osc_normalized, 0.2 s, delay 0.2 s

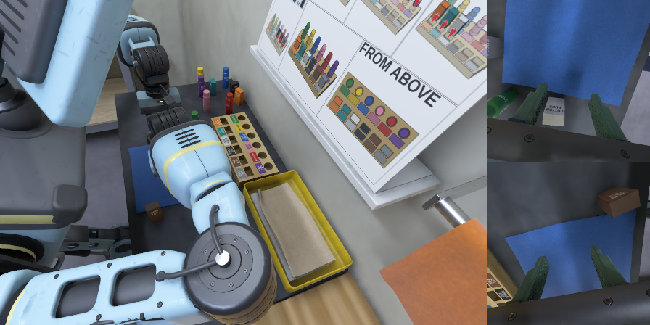R 370 5 888, 1 14 -99, -100 0 -1, 60. L 366 206 888, -1 -14 -99, -100 -1 1, 60. Base. Camera 348 -407 1440, 29 58 -77, 93 -35 9

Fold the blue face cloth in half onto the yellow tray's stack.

[0.001, 0.000, -0.090, 0.000, 0.000, 0.000, -0.09, 0.001, 0.000, -0.098, 0.000, 0.000, 0.000, -0.09, 0.000, 0.000, 0.000]
